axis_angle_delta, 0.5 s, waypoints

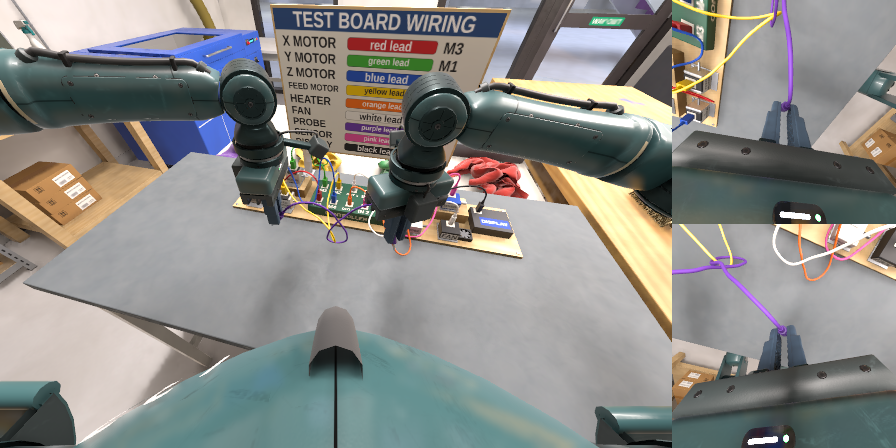R 373 -103 158, 2 1 -100, 31 -95 0, 10. L 419 114 160, 1 4 -100, -100 7 0, 11. Base. Head 0 47. Camera 109 0 466, 68 0 -73, 0 -100 0

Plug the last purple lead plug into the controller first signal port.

right position: 2.6 -4.0 2.3; rotation: 0.33 -0.51 0.79 36.3; gripper: 0.0
left position: 0.4 -9.0 2.2; rotation: -0.97 0.11 -0.21 23.9; gripper: 0.0
base: 0.0 0.0 0.0
head: 0.1 0.0
